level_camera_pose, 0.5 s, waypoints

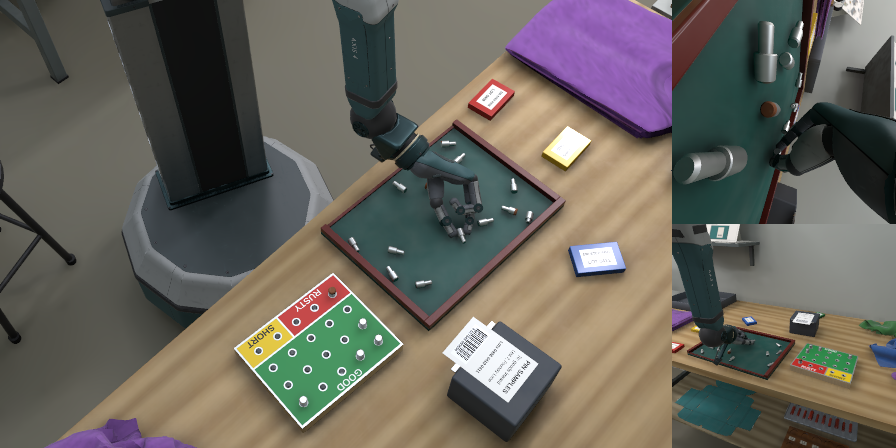R 192 1114 699, 17 58 -80, 98 -4 18, 3, tips 14 33 125, 16 59 126, 6 43 75. Camera 1133, -1 84 54, 100 1 0
R548779425517558420598496518003t500500500i500500500m500500500

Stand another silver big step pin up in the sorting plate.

R548775425516559421598495517000t502511497i502487496m500500497
